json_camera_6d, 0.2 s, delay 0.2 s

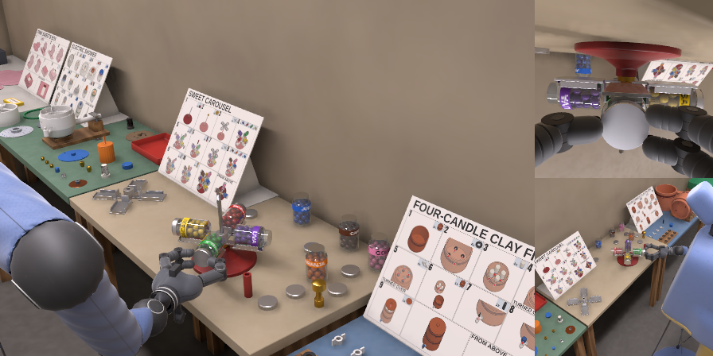R -154 191 1586, 33 -35 88, -95 -10 31, 35, tips 0 -30 159, 15 28 161, -15 28 160. Base. Camera 899, -5 -91 -41
{"arm": {"position": [-0.154, 0.191, 1.586], "rotation": [0.023, 0.933, 0.360, -0.945, -0.097, 0.312], "gripper": 0.035, "thumb": [0.000, -0.030, 0.159], "index": [0.015, 0.028, 0.161], "middle": [-0.015, 0.028, 0.160]}, "base": [0.000, 0.000, 0.000]}

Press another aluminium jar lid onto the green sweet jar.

{"arm": {"position": [-0.152, 0.194, 1.598], "rotation": [0.002, 0.954, 0.301, -0.944, -0.097, 0.315], "gripper": 0.020, "thumb": [0.000, -0.010, 0.149], "index": [0.015, 0.011, 0.153], "middle": [-0.015, 0.011, 0.153]}, "base": [0.000, 0.000, 0.000]}
